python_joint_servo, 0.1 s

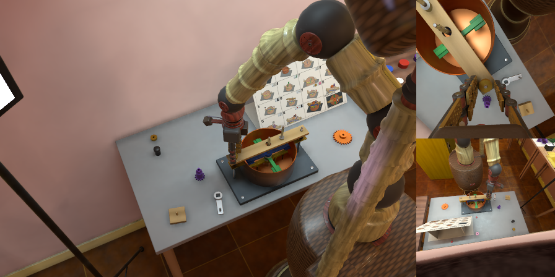R joints -13 4 40 107 0 29 149, 461 103 977, 0 0 -100, -71 71 0, 37. Torso joints 313. Camera -149 565 2067, 52 -31 -79, -59 -81 -7
arm.servo_j([-0.234, 0.076, 0.695, 1.864, -0.004, 0.506, 2.596])
arm.gripper.move(0.037)
torso.move(0.313)

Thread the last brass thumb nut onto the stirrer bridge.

arm.servo_j([-0.236, 0.053, 0.663, 1.860, -0.004, 0.565, 2.589])
